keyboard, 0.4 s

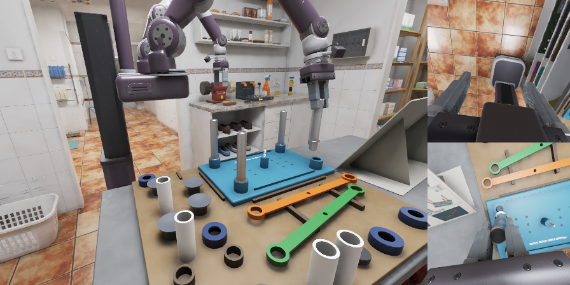R 331 99 633, 10 97 -24, -93 0 -37, 24. L 38 55 1196, 0 100 0, 43 0 -90, 94. Base. Camera 1192, -1 32 95, 100 2 0

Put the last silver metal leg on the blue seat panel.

R> d1 f1 w1 x24
